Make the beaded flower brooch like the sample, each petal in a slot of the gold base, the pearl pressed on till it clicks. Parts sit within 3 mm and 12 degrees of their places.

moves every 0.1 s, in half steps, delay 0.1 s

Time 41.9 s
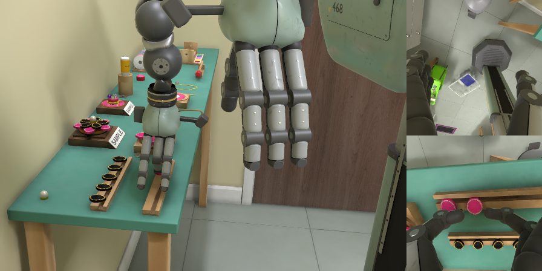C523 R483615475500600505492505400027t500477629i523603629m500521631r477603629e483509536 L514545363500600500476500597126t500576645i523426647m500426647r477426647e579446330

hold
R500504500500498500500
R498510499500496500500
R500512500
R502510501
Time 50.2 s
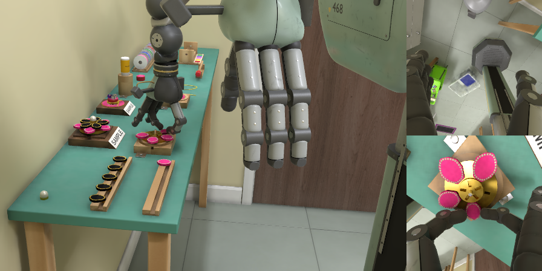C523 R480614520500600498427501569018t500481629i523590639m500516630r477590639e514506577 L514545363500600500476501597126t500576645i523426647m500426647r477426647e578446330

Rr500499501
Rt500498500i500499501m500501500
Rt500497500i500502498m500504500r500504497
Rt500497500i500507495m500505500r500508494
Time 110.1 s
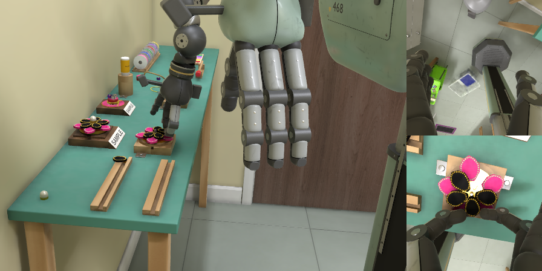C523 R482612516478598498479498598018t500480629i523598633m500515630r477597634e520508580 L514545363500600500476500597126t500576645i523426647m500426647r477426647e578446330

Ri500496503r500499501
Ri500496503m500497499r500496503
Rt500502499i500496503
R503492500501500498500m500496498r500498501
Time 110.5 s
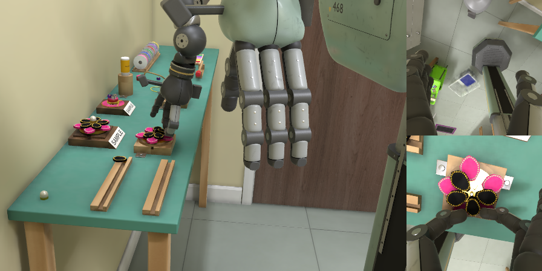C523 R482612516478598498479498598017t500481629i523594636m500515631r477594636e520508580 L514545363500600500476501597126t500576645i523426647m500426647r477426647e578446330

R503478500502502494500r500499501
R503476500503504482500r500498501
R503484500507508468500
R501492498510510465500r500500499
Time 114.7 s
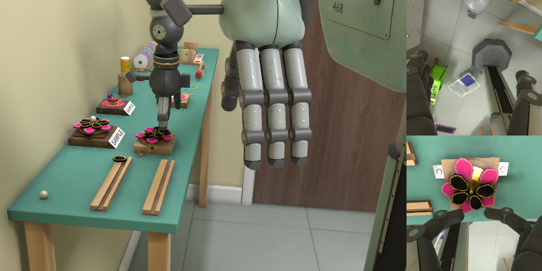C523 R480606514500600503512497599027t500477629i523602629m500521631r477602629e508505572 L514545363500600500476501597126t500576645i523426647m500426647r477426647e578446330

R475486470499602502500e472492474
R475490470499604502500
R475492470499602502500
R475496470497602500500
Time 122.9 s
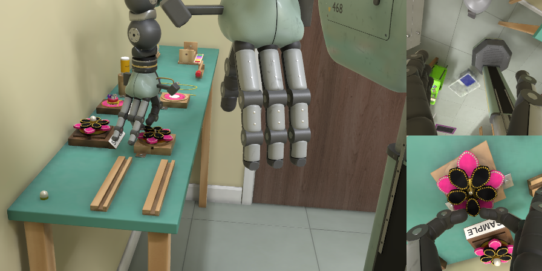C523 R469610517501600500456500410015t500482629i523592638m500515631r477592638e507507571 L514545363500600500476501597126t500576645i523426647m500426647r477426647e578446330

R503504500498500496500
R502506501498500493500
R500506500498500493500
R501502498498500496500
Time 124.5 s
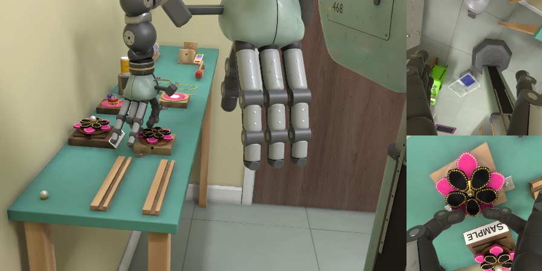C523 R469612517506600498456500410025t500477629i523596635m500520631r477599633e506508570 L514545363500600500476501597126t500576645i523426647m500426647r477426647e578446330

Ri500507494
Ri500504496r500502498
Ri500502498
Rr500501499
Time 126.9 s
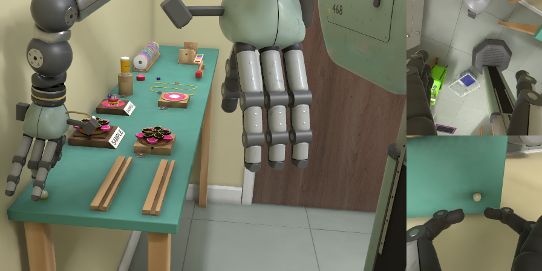C523 R429609449489599501491500400027t500477629i523602629m500521631r477602629e478506503 L514545362500600500476500597126t500576645i523426647m500426647r477426647e579446330

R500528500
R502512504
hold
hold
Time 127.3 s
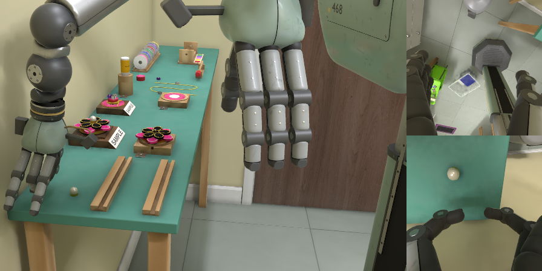C523 R428615448488599501492500400027t500477629i523602629m500521631r477602629e478510500 L514545363500600500476500597126t500576645i523426647m500426647r477426647e579446330

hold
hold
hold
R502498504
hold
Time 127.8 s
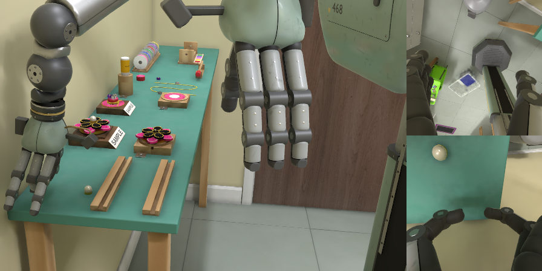C523 R428615448488599501492500400027t500477629i523602629m500521631r477602629e478510500 L514545362500600500476500597126t500576645i523426647m500426647r477426647e579446330

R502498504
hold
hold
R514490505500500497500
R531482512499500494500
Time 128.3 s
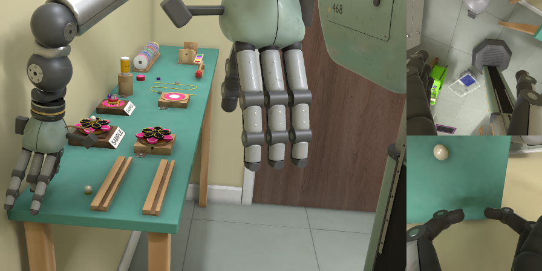C523 R428615448488599501492500400027t500477629i523602629m500521631r477602629e478510501 L514545362500600500476500597126t500576645i523426647m500426647r477426647e579446330

R554484521499500492500
R572492528500500487500
R572500528500500487500
R561504522499500489500
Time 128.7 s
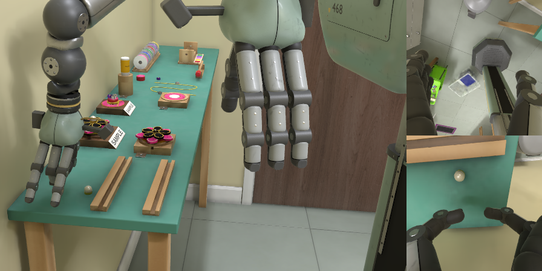C523 R438612452494600500492500400027t500477629i523602629m500521631r477602629e478508509 L514545362500600500476500597126t500576645i523426647m500426647r477426647e579446330

R539512515499500492500
R522514507
R510510503
hold
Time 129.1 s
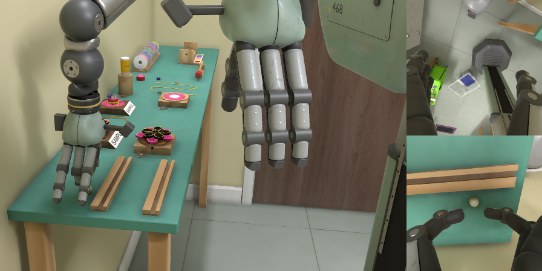C523 R448614455500600500492500400027t500477629i523602629m500521631r477602629e478510514 L514545363500600500476500597126t500576645i523426647m500426647r477426647e579446330

hold
hold
R500504500
R498512499
R498516499
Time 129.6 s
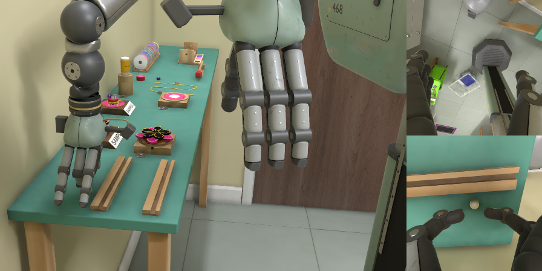C523 R448615455500600500492500400027t500477629i523602629m500521631r477602629e478511514 L514545363500600500476500597126t500576645i523426647m500426647r477426647e579446330

R500516500
R502514501
R503510502
R503504502
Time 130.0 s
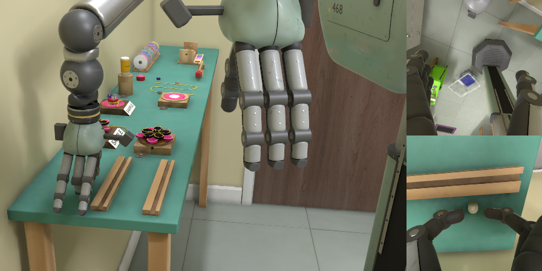C523 R447619455500600500492500400027t500477629i523602629m500521631r477602629e478513513 L514545362500600500476500597126t500576645i523426647m500426647r477426647e579446330

R502502501
hold
hold
hold
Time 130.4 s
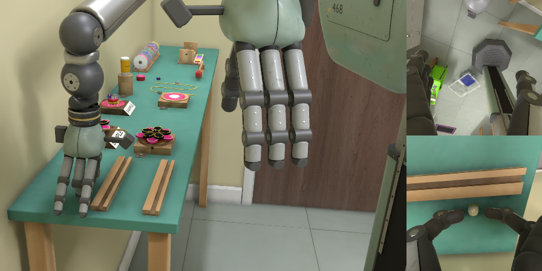C523 R447620455500600500492500400027t500477629i523602629m500521631r477602629e478513513 L514545362500600500476500597126t500576645i523426647m500426647r477426647e579446330

Rt500504500m500496500
Rt500505500m500494500
Rt500505500
Rm500494500
Rt500503500m500494500
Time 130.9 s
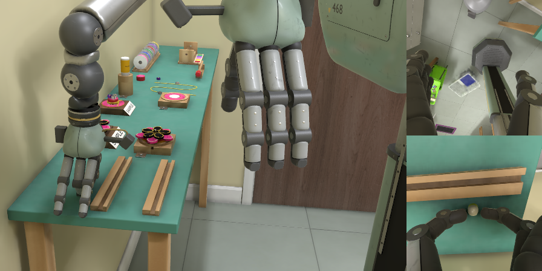C523 R447620455500600500492500400017t500481629i523602629m500516631r477602629e478513513 L514545362500600500476500597126t500576645i523426647m500426647r477426647e579446330

Rt500503500m500494500
Rt500504499m500494499
Rt500504499m500494499
Rt500502500m500494500
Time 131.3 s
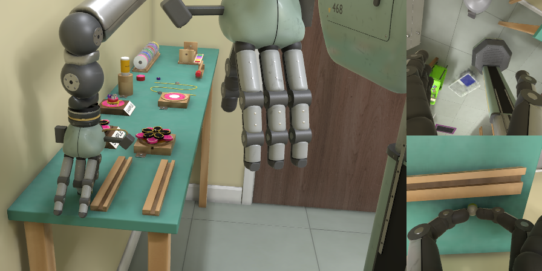C523 R447620455500600500492500400008t500484629i523602629m500510631r477602629e478513513 L514545362500600500476500597126t500576645i523426647m500426647r477426647e579446330

Rt500502498i500499501m500496497r500499501
Rt500504497i500495505m500493495r500496504
Rt500507495i500494505m500490492r500494505
Ri500494505m500490494r500494505
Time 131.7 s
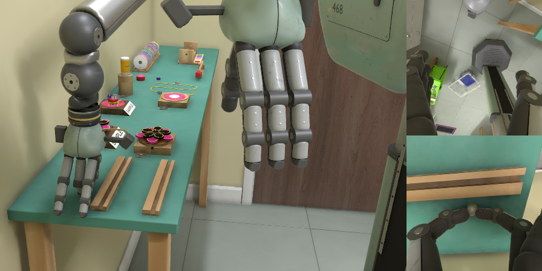C523 R447620455500600500492500400008t500484629i523600632m500509631r477601631e478513513 L514545362500600500476500597126t500576645i523426647m500426647r477426647e579446330

Rt500508496i500494505m500489494r500494505
Ri500494505r500494505
Ri500493505r500493505
hold
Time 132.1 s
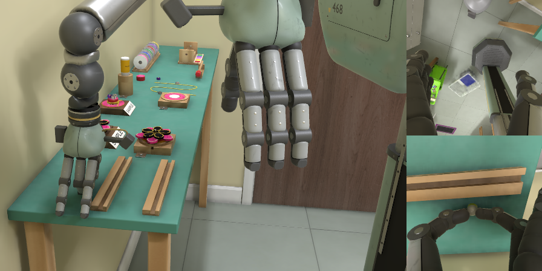C523 R447620455500600500492500400007t500484629i523593637m500509631r477593637e478513513 L514545362500600500476500597126t500576645i523426647m500426647r477426647e579446330

R502490501e498492493
R502472501t500507496i500497502m500488493r500496502e498480499
R505448509e499468514
R511428521i500497501r500495503
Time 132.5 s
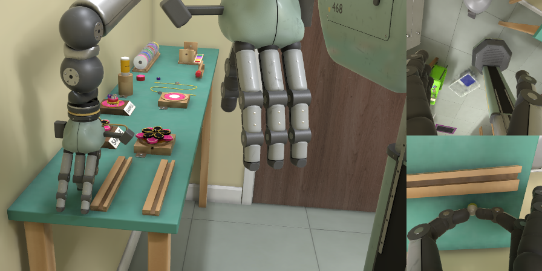C523 R447616455500600500492500400007t500484630i523588641m500509631r477587641e478511513 L514545362500600500476500597126t500576645i523426647m500426647r477426647e579446330

R520422543i500499500r500495503
R533432568i500498501e515448569
R541450587i500495502r500498501e524446584
R544464594
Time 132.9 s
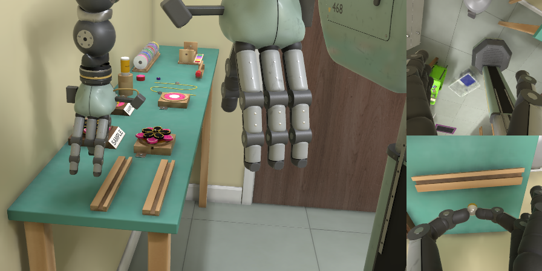C523 R452601466499600500492500400007t500484630i523585642m500509631r477582644e480501525 L514545362500600500476500597126t500576645i523426647m500426647r477426647e579446330

R548476598500502497500
R548484598i500496502r500499500
R548494598501500498500
R546498598
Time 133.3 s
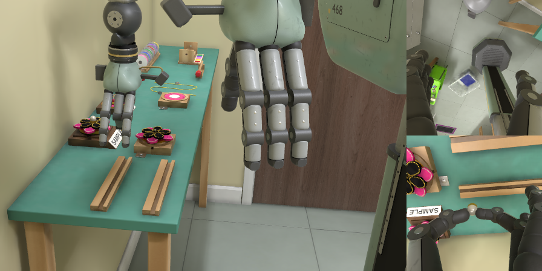C523 R462596487500600499491499400007t500484630i523579644m500509631r477581644e488496547 L514545363500600500476500597126t500576645i523426647m500426647r477426647e579447330

R545506595r500497501e558506582
R545512590e558508569
R540520579
R531528562
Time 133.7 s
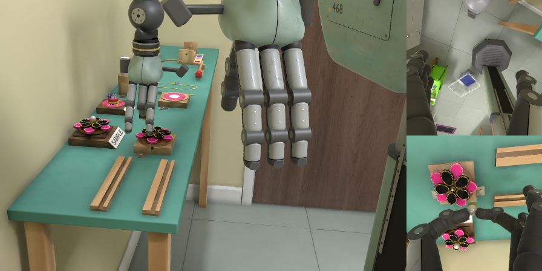C523 R472598507500600499492499400007t500484630i523578645m500509631r477578645e501498565 L514545363500600500476500597126t500576645i523426647m500426647r477426647e579446330

R519530537
R511530519
R504520505
R503508500
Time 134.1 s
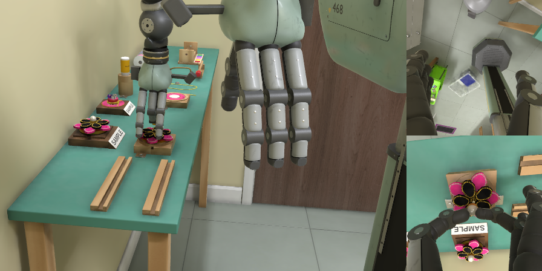C523 R475605514500600500492500400007t500484630i523578645m500509631r477578645e508502572 L514545363500600500476501597126t500576645i523426647m500426647r477426647e579446330

hold
hold
hold
hold
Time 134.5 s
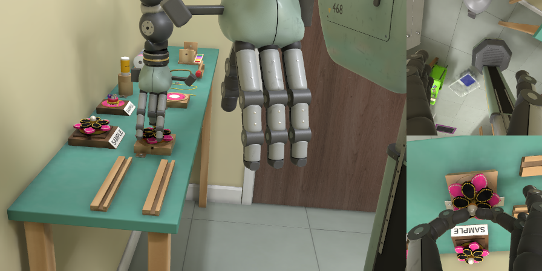C523 R475605514500600500492500400007t500484630i523578645m500509631r477578645e508502572 L514545363500600500476501597126t500576645i523426647m500426647r477426647e579446330

hold
R500498497
hold
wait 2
R503502500
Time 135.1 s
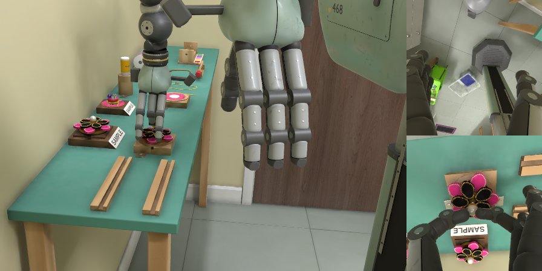C523 R475605514500600500492500400007t500484630i523578645m500509631r477578645e508502572 L514545363500600500476500597126t500576645i523426647m500426647r477426647e579446330

R503508500
R503508500
R503506500
R503504500
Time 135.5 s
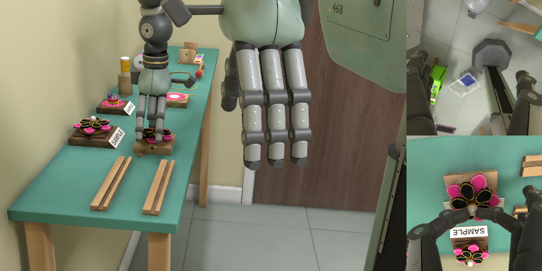C523 R475607514500600500492500400007t500484630i523578645m500509631r477578645e507503571 L514545363500600500476501597126t500576645i523426647m500426647r477426647e579446330

R503504500
R503504500
R503504500
R501504498
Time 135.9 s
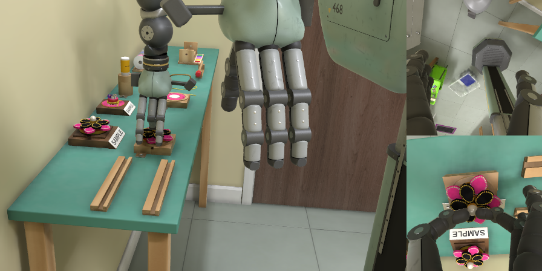C523 R475608514500600500492500400007t500484630i523578645m500509631r477578645e507503571 L514545363500600500476501597126t500576645i523426647m500426647r477426647e579446330

R501502498
hold
hold
R503504500503500500500t500512493i500503498m500481487r500503499
R503508500t500518488i500504498m500473478
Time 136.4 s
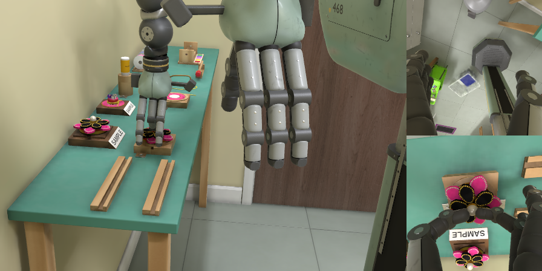C523 R475609514500600500492500400007t500484629i523578645m500509631r477578645e507504571 L514545363500600500476500597126t500576645i523426647m500426647r477426647e579446330

R501512498506500499500t500520486i500502499m500471475r500501499
R501518498506500499500i500499500r500498500
R503522500506500499500i500498501m500471476r500498501
R503526500506500499500
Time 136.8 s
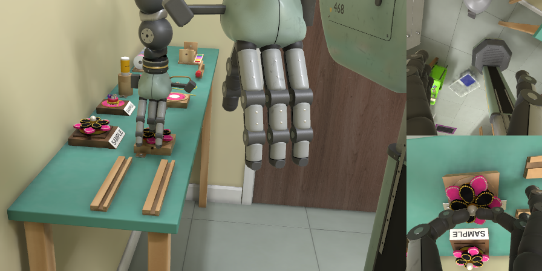C523 R475609513500600504492504400008t500484629i523580644m500509630r477579644e504503569 L515545363500600500476500597126t500576645i523426647m500426647r477426647e578446330

R502528501504500498500
R502528501m500473481
R504528501
hold
